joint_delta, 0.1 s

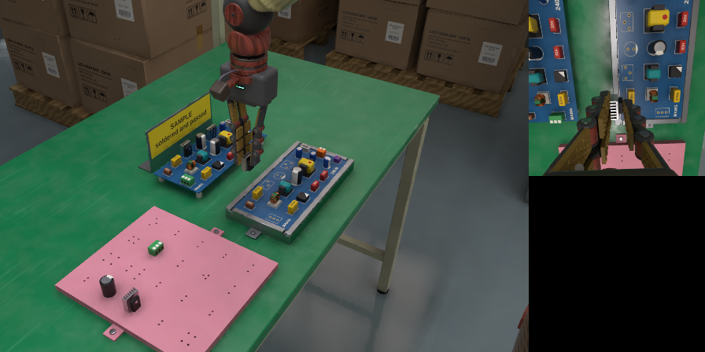R joints -8 37 24 69 0 50 87, 726 97 113, 0 0 -100, -98 -18 0, 16. Torso joints 246. Camera 169 678 659, 53 -60 -60, -74 -67 1

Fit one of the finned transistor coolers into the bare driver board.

R523490516522495475481496
